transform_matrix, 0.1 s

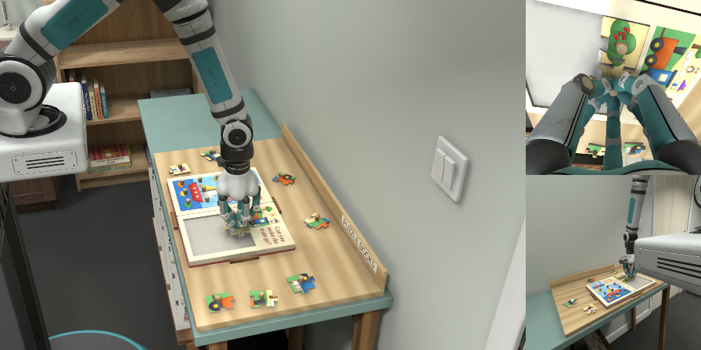R 492 -84 62, 0 0 -100, 73 -69 0, 6, tips 0 -10 146, 11 -3 146, 6 9 146, -6 9 147, -10 -3 146. Base. Camera 228 -1215 911, 24 82 -53, 96 -27 1
matrix: 0.687 0.727 0.003 0.492 0.727 -0.687 0.002 -0.084 0.003 0.001 -1.000 0.062; gripper: 0.006; thumb: 0.000 -0.010 0.146; index: 0.011 -0.003 0.146; middle: 0.006 0.009 0.146; ring: -0.006 0.009 0.147; little: -0.010 -0.003 0.146
base: 0.000 0.000 0.000

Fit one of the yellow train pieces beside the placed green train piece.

matrix: 0.680 0.733 0.002 0.492 0.733 -0.680 0.001 -0.084 0.002 0.001 -1.000 0.059; gripper: 0.008; thumb: 0.000 0.007 0.135; index: -0.013 0.004 0.129; middle: -0.009 -0.011 0.128; ring: 0.010 -0.013 0.128; little: 0.013 0.005 0.129
